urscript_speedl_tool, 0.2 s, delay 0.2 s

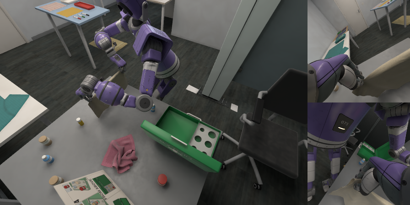R -225 698 836, 0 100 0, 83 0 -56, 0, tips 15 33 123, 24 45 124, 6 44 124, -10 43 56. L -405 698 563, 0 100 0, 91 0 -42, 0, tips 16 -38 124, 24 -49 125, 6 -46 125, -10 -43 56. Base. Camera 1648, 1 79 61, 100 -1 0

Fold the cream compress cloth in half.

speedl(in_tool([-0.003, -0.180, 0.101, 0.00, 0.00, 0.00]), a=5) # right
rq_move(255) # right
set_thumb([0.000, 0.000, 0.000]) # right
set_index([0.000, 0.000, 0.000]) # right
set_middle([0.000, 0.000, 0.000]) # right
set_ring([0.000, 0.000, 0.000]) # right
speedl(in_tool([0.027, -0.177, 0.102, 0.00, 0.00, 0.00]), a=5) # left
rq_move(255) # left
set_thumb([0.000, 0.000, 0.000]) # left
set_index([0.000, 0.000, 0.000]) # left
set_middle([0.000, 0.000, 0.000]) # left
set_ring([0.000, 0.000, 0.000]) # left
set_base([0.000, 0.000, 0.00])
